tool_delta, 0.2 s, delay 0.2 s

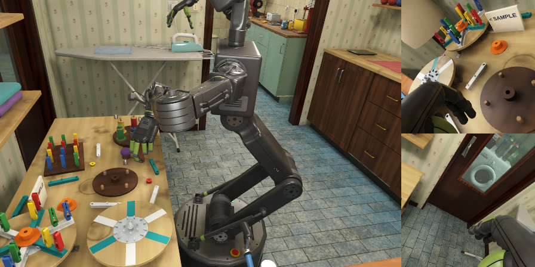R -91 230 1548, 0 100 0, -100 0 6, 96, tips 15 -12 123, 21 106 124, 4 106 125, -13 107 122, -28 104 102. L -175 555 827, -1 100 0, 37 0 93, 32, tips 15 -23 125, 23 -70 125, 6 -70 125, -10 -40 66, -21 -39 59. Base. Camera 1437, 3 49 87, 100 -5 0

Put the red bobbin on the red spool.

R500500500 L467490547500499477500t500500500i500500500m500500500r500500500l500500500 B500500500
